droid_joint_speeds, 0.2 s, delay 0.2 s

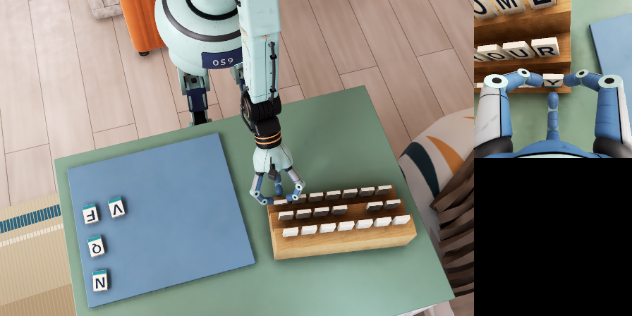R joints -1 38 127 -2 -32 136, 536 14 52, 66 3 -75, -50 -73 -47, 30, tips 0 -26 133, 22 13 133, -16 9 130. Torso joints 316. Base. Camera 939 -200 1291, -39 10 -91, 26 97 0

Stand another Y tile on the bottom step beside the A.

[0.00, 0.03, 0.01, 0.00, -0.07, 0.02, 0.90, 0.000, 0.000, 0.000, 0.000, 0.000, 0.000, 0.000, 0.000, 0.000, 0.000, 0.000, 0.000, 0.00]
